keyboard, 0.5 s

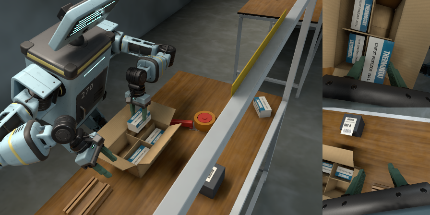R -248 713 546, 50 86 -6, -13 0 -99, 58. L -187 808 898, -10 98 -14, -84 0 54, 55. Base. Camera 967, -6 65 76, 100 10 0

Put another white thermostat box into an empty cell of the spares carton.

L> d7 f41 s4 x4
